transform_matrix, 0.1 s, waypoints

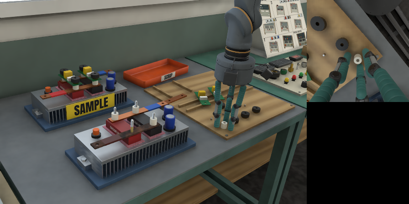R 132 -354 25, 0 1 -100, 0 100 1, 31. Camera 829 139 494, -58 -68 -45, -78 63 6
matrix: -1.000 -0.001 0.002 0.132 -0.001 1.000 0.005 -0.354 -0.002 0.005 -1.000 0.025; gripper: 0.031

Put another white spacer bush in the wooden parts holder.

matrix: -1.000 -0.001 0.001 0.132 -0.001 1.000 0.013 -0.354 -0.001 0.013 -1.000 0.043
